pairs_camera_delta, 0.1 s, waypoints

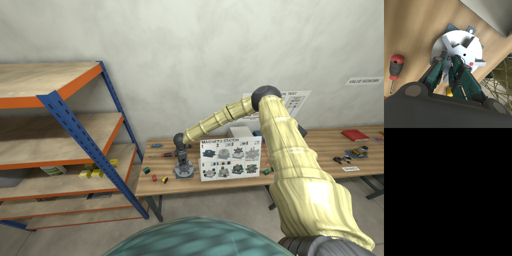R -69 244 920, 0 75 66, 32 63 -71, 15. Base. Camera 878, 0 -75 -66

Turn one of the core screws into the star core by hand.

position x=-1 y=-1 z=-1 rotation rx=+0.0 ry=-0.2 rz=-0.2 grip=-1 | base forward=+0 left=+0 turn_left=+0.0
